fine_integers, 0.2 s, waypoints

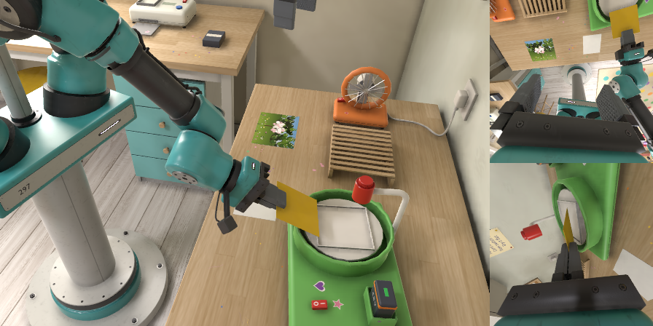R 732 8 133, 79 36 -49, -44 -21 -87, 0. L 649 215 420, 0 0 -100, 0 -100 0, 94. Camera 933 -501 706, -36 66 -66, 87 49 1
73240,843,13263,-18223,11607,-6881,0,64917,21533,41961,-31411,3,-16,9400

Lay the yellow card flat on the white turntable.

77149,2665,13166,-18256,11585,-6824,0,64934,21541,41958,-31414,11,-18,9400
